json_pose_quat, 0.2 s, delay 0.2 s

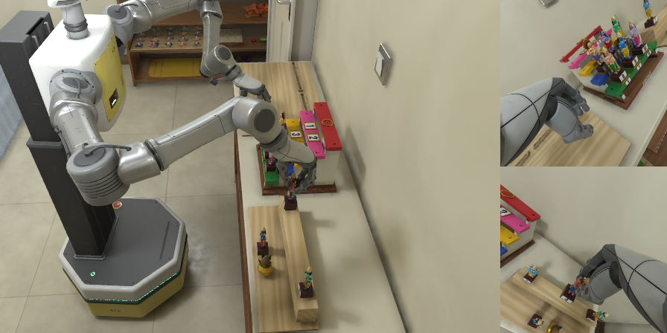R 694 -433 287, -4 -5 -100, 99 11 -5, 7, tips 16 38 134, 24 62 136, 6 61 136, -11 55 131. L 590 123 101, 20 -6 -98, -93 31 -21, 27, tips 15 -29 134, 25 -72 135, 6 -73 135, -11 -73 131. Base. Camera 606 -1189 1045, -2 73 -68, 100 4 1
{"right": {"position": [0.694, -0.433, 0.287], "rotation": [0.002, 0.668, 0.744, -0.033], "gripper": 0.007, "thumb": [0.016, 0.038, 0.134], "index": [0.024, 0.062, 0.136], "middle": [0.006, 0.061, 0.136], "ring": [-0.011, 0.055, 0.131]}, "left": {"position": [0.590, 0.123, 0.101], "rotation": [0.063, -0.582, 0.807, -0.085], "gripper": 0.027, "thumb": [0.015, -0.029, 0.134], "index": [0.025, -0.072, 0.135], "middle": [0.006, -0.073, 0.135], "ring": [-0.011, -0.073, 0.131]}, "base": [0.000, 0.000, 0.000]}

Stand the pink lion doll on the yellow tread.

{"right": {"position": [0.745, -0.338, 0.305], "rotation": [0.008, 0.667, 0.743, -0.046], "gripper": 0.000, "thumb": [0.015, 0.051, 0.130], "index": [0.023, 0.055, 0.133], "middle": [0.006, 0.055, 0.134]}, "left": {"rotation": [0.063, -0.581, 0.807, -0.085], "thumb": [0.015, -0.028, 0.134], "index": [0.025, -0.072, 0.136], "middle": [0.006, -0.072, 0.136]}}
